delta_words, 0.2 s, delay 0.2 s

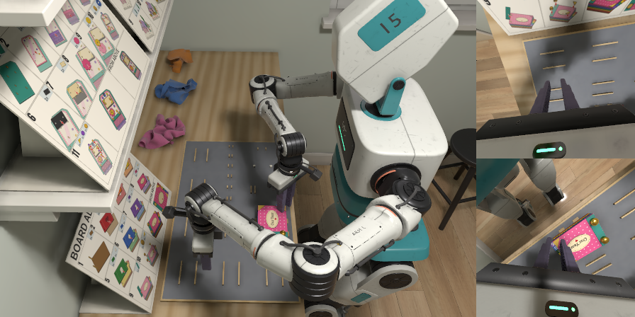R 151 1008 797, 0 100 0, -72 0 -69, 23. L -77 979 584, 0 100 0, 2 0 100, 27. Base. Camera 1863, 0 71 70, 100 -1 0

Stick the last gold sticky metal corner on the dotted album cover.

R up 11 L right 0 B500500500
